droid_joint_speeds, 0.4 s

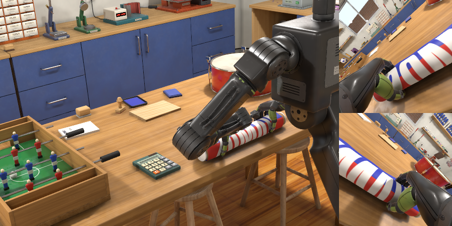R joints 23 44 -76 125 -17 -76 82, 362 -127 32, 21 1 -98, 98 3 21, 54, tips 16 11 125, 22 79 125, 4 80 125, -13 80 122, -27 79 109. L joints 22 46 -77 125 -18 -78 85, 360 144 28, 22 2 -98, -98 -2 -22, 53, tips 17 -9 124, 21 -76 125, 4 -77 125, -12 -78 122, -27 -78 109. Torso joints 456. Base. Camera -843 1207 851, 75 -54 -39, -60 -79 -6

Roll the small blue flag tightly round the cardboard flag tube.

[0.21, -0.03, 0.16, 0.01, 0.74, -0.15, -0.27, 0.59, 0.000, 0.000, 0.000, 0.000, 0.000, 0.000, 0.000, 0.000, 0.000, 0.000, 0.000, 0.000, 0.000, 0.000, 0.000, 0.20, -0.02, 0.17, 0.03, 0.75, -0.12, -0.27, 0.60, 0.000, 0.000, 0.000, 0.000, 0.000, 0.000, 0.000, 0.000, 0.000, 0.000, 0.000, 0.000, 0.000, 0.000, 0.000, 0.000, 0.000, 0.000, 0.000]
